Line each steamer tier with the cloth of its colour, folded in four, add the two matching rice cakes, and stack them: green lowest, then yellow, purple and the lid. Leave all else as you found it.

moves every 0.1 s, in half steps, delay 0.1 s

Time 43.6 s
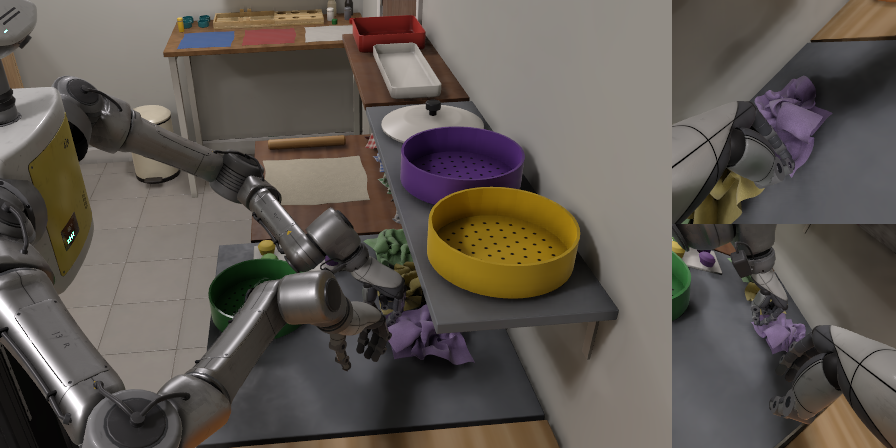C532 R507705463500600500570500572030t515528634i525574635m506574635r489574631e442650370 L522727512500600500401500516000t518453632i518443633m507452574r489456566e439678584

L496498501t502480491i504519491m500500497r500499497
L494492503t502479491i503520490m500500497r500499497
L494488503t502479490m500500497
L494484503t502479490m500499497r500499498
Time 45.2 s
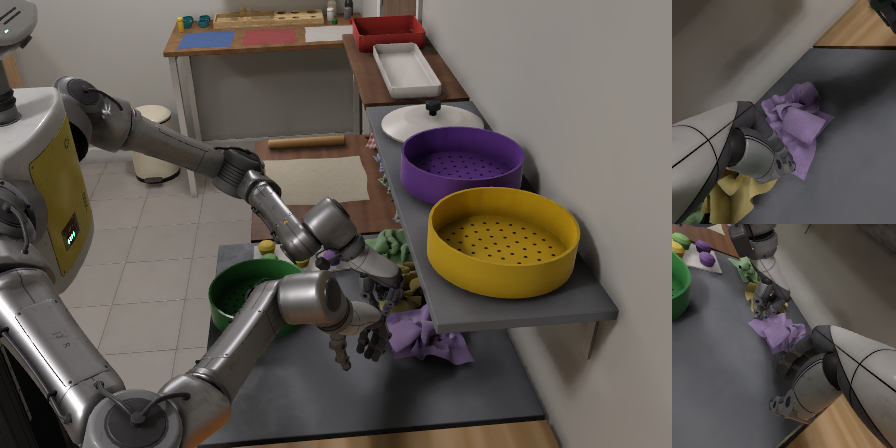C532 R507705463500600500570500572030t515528634i525574635m506574635r489574631e442650370 L520721513500600500401500516000t518455634i518443636m507453576r489456568e439677586

L507498502500488500500t500504500i500497500m500500504r500500503
L508498503500488500500t499509500i499492500r500500504
L507498505500488500500t499506500i499495500m500500503
L507498505499488499500t499507500i499493500
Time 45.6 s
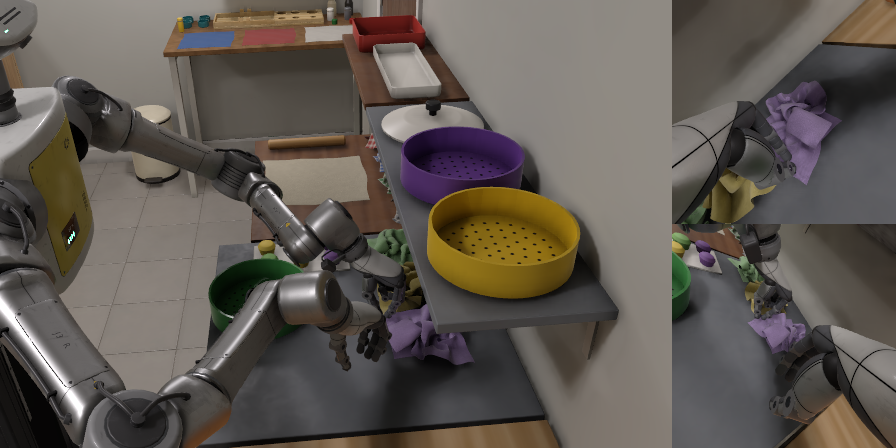C532 R507705463500600500570500572030t515528634i525574635m506574635r489574631e442650370 L522721513500600500400499508000t517460634i518438635m507453580r489457571e439677584

L506498503499488499500t499503500i499497500
L506500503500488500500t499505500i499494500
L507500502501488499500
L507500502501488499500t499506500i499493500
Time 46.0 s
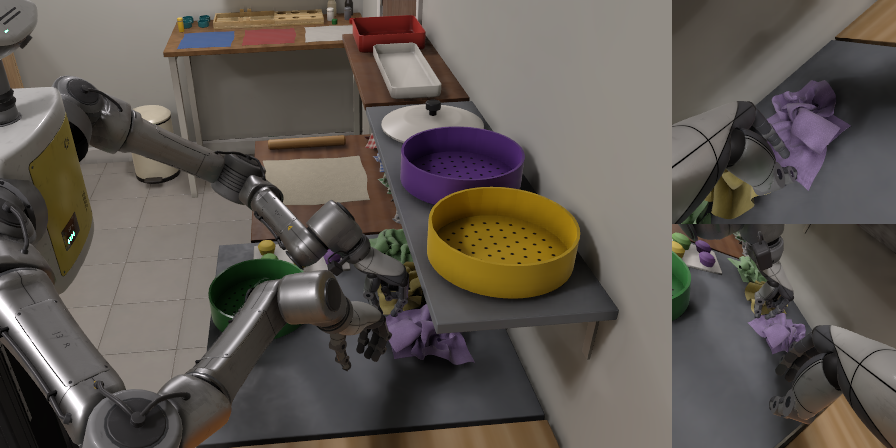C532 R507705463500600500570500572030t515528634i525574635m506574635r489574631e442650370 L524721513500600500400500500007t516466634i517433635m507453580r489456571e440678582

L506500503500488500500t500503500i500496500
L503498503500488500500t499505500i500494500
L503498503500488500500
L503500503500488500500t499506500i499494500
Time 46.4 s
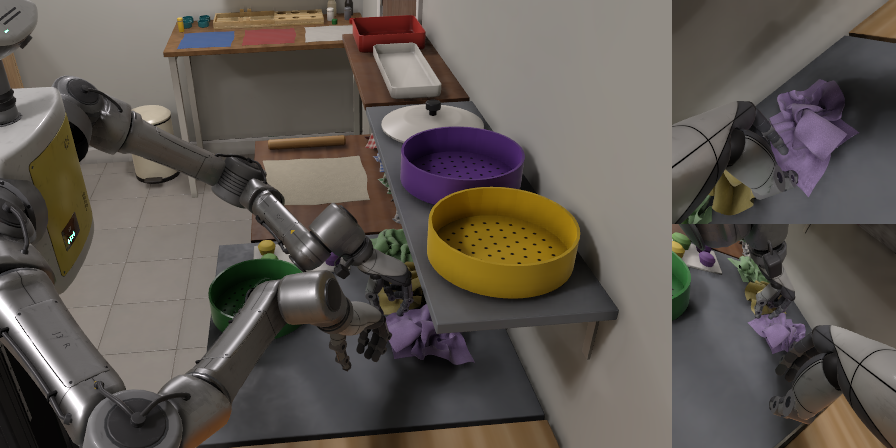C532 R507705463500600500570500572030t515528634i525574635m506574635r489574631e442650370 L525722514500600500400500491015t515471634i517427635m507453580r489456571e440678579

L503500503500488500500t499503500i499497500
L501500501500490500500t499505500i499494500
L501500501500488500500i500497500
L503500503501488499500t499506500i500494500
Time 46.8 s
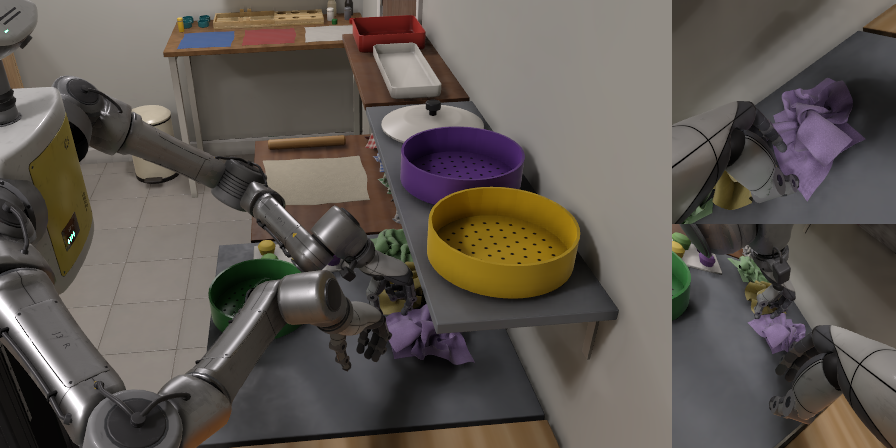C532 R507705463500600500570500572030t515528634i525574635m506574635r489574631e442650370 L526722514499600500402499483023t514476634i516421635m507453580r489456571e441679576

L501500501500488497500t499503500i500498500
L501500501499488499500t499505500i500495500
L500502503500490500500t499507500i500493500
L499504501t498509500i500490500
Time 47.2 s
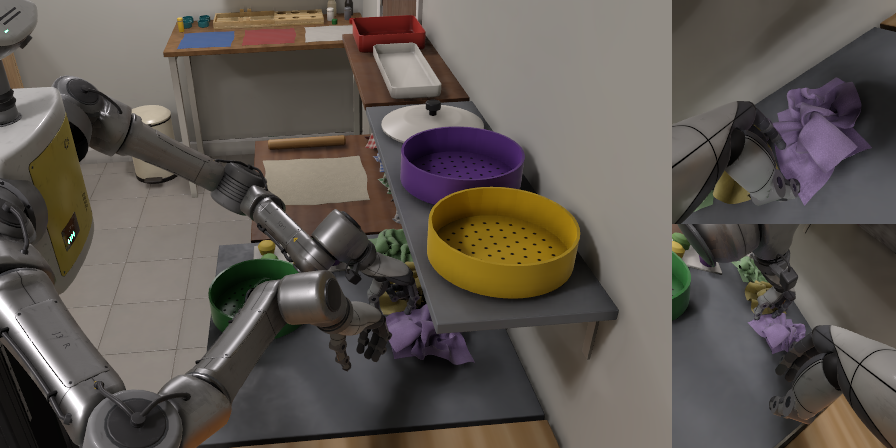C532 R507705463500600500570500572030t515528634i525574635m506574635r489574631e442650370 L527722514500600500403500474030t513481634i516416635m507453580r489456571e441680573

L499508501
L499512501t499504500
L500516503i501500500
L500516503i500501500
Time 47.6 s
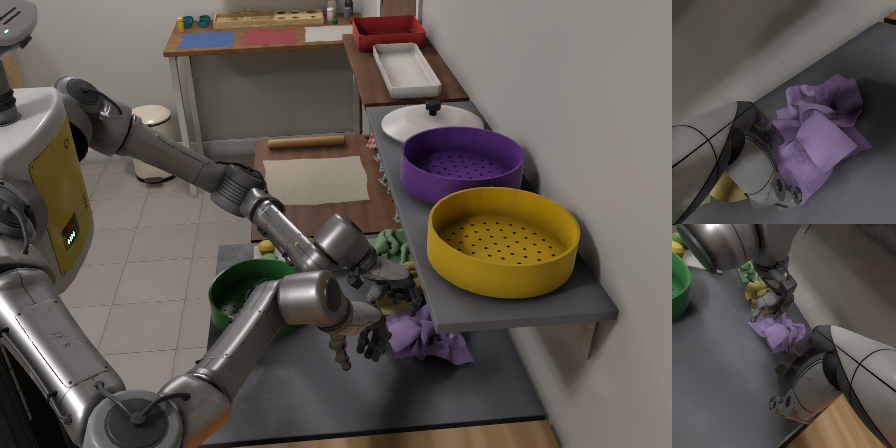C532 R507705463500600500570500572030t515528634i525574635m506574635r489574631e442650370 L527725514500600500404500473043t512489634i516408635m507453580r489456571e441680572

L499512501
hold
hold
hold
